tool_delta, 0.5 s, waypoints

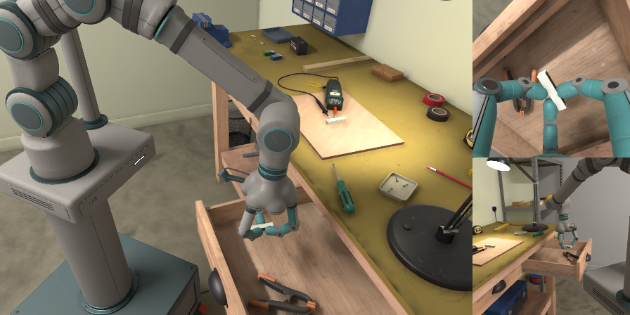R 63 646 553, -6 100 -3, 73 6 68, 13, tips 0 -16 160, 16 10 161, -13 6 159. Camera 765, 0 61 79, 100 0 0

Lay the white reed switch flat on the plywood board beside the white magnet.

R518527427501502555487t500504497i490492492m506503498
